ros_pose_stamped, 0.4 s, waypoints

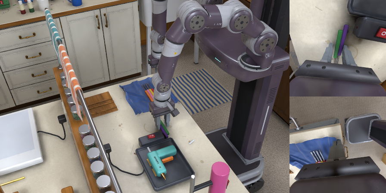R 326 -168 822, 1 0 -100, -100 -2 -1, 2. L 446 149 816, 0 0 -100, 100 1 0, 32. Base. Camera 823 1033 1780, -25 -72 -64, -93 36 -4
right_pose: {position: {x: 0.3259, y: -0.1680, z: 0.8217}, orientation: {x: -0.713, y: 0.702, z: -0.005, w: 0.002}}
right_gripper: {position: 0.0019}
left_pose: {position: {x: 0.4458, y: 0.1486, z: 0.8161}, orientation: {x: -0.703, y: -0.711, z: -0.001, w: 0.002}}
left_gripper: {position: 0.0318}
base: {forward: 0.0000, left: 0.0000, turn_left: 0.000}

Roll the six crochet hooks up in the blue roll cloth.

right_pose: {position: {x: 0.3258, y: -0.1680, z: 0.8216}, orientation: {x: -0.713, y: 0.702, z: -0.005, w: 0.002}}
right_gripper: {position: 0.0029}
left_pose: {position: {x: 0.4466, y: 0.1481, z: 0.8153}, orientation: {x: -0.700, y: -0.715, z: 0.000, w: 0.002}}
left_gripper: {position: 0.0238}
base: {forward: 0.0000, left: 0.0001, turn_left: 0.000}
